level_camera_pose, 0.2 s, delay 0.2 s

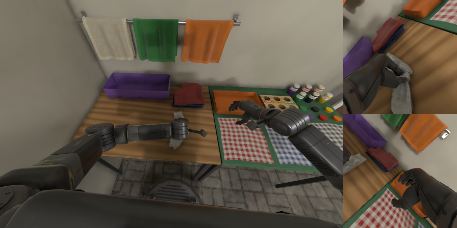R 313 474 350, -7 97 25, -25 -26 93, 56, tips 15 11 124, 21 82 125, 4 82 125, -13 82 122, -27 85 109. L 68 620 343, 0 100 0, -20 0 -98, 3, tips 15 -34 126, 21 -52 126, 5 -52 126, -13 -48 122, -27 -49 109. Base. Head 5 52. Camera 1418, 0 80 61, 100 0 0
R578619337493597525475474593056t500500500i500500500m500500500r500500500l500500500 L517655336500600500480500402003t500500500i500500500m500500500r500500500l500500500 B500500500 E500500

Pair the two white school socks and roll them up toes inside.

R578619337493597525475474593057i500499501 L517653336501600502481502402000t504459480i498523490m500510495r500501500
